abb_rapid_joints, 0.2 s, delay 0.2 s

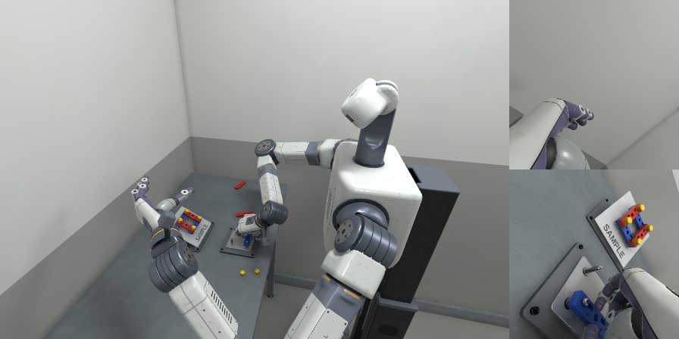R joints 77 23 -110 126 33 -106 99, 405 -97 25, 1 -36 -93, 100 2 0, 9, tips 18 30 107, 18 63 108, 7 45 65, -10 42 58, -22 41 53. L joints 29 39 1 114 97 -44 58, 542 188 426, 3 -99 13, -99 -5 -14, 96, tips 15 12 123, 21 -106 124, 4 -106 125, -13 -107 122, -28 -104 102. Torso joints 771. Camera 204 693 784, 19 -86 -48, -97 -22 0
T_ROB_R: MoveAbsJ [76.5,23.5,-110.5,126.4,33.5,-106.3,98.8], vmax, fine, tool0;
T_ROB_R: g_MoveTo 8.9;
T_ROB_R: Set_thumb [18.0,29.9,106.7];
T_ROB_R: Set_index [17.9,62.8,108.2];
T_ROB_R: Set_middle [6.5,44.9,65.0];
T_ROB_R: Set_ring [-10.4,42.0,58.0];
T_ROB_R: Set_little [-21.6,40.7,52.6];
T_ROB_L: MoveAbsJ [28.5,38.6,1.4,113.9,97.2,-44.2,57.7], vmax, fine, tool0;
T_ROB_L: g_MoveTo 96.0;
T_ROB_L: Set_thumb [15.0,12.0,123.1];
T_ROB_L: Set_index [21.1,-105.6,124.2];
T_ROB_L: Set_middle [4.0,-106.2,125.3];
T_ROB_L: Set_ring [-12.6,-106.9,121.5];
T_ROB_L: Set_little [-28.1,-104.4,102.2];
Set_torso [771.2];

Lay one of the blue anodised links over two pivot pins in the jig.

T_ROB_R: MoveAbsJ [75.4,23.3,-111.4,125.2,31.9,-105.4,99.0], vmax, fine, tool0;
T_ROB_R: g_MoveTo 0.0;
T_ROB_R: Set_thumb [17.9,32.1,105.6];
T_ROB_R: Set_index [18.6,58.6,106.2];
T_ROB_R: Set_middle [6.6,44.8,64.5];
T_ROB_R: Set_ring [-10.5,42.1,58.0];
T_ROB_R: Set_little [-21.5,41.2,52.3];
T_ROB_L: MoveAbsJ [28.6,38.5,1.4,113.9,97.2,-44.2,57.6], vmax, fine, tool0;
